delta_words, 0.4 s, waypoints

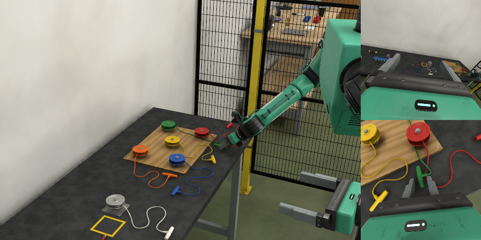R 221 998 1864, -53 71 46, 65 -1 76, 34. L 243 517 766, -84 7 54, 53 -7 84, 110. Base. Camera 1020, 1 42 91, 100 -2 0

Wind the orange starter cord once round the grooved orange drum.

R up 19 near 4 tipaway 0 close 1 L right 0 B500500500
